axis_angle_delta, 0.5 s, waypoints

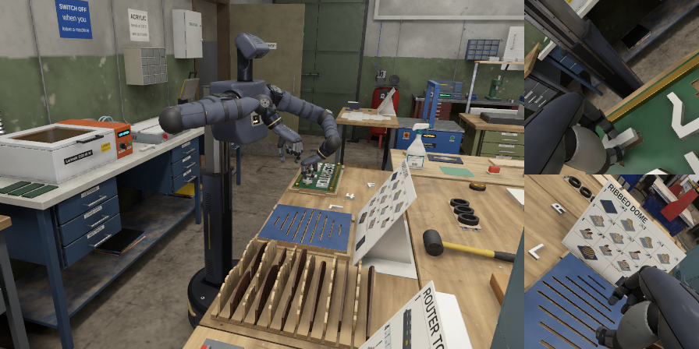R 426 -291 271, 0 0 -100, 96 29 0, 19, tips 15 23 125, 15 71 125, 6 44 74, -10 40 66, -21 39 59. L 328 149 49, -2 -5 -100, 96 27 -4, 3, tips 15 -33 124, 16 -57 126, 7 -44 64, -10 -42 57, -21 -41 53. Base. Camera 961 -1477 653, -46 83 -32, 87 49 2

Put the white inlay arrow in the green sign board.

right position: 0.0 0.0 0.0; gripper: 2.0; thumb: 0.0 -0.1 -0.1; index: 0.0 0.0 0.0; middle: 0.0 0.0 0.0; ring: 0.0 -0.1 -0.1; little: 0.0 0.0 0.0
left position: 0.1 0.0 -0.9; rotation: -0.45 0.41 -0.79 0.4; gripper: 0.0; thumb: 0.1 -0.9 -0.3; index: 0.1 0.8 -0.2; middle: 0.0 0.0 0.0; ring: 0.0 0.0 0.0; little: 0.1 0.1 0.1
base: 0.0 0.0 0.0
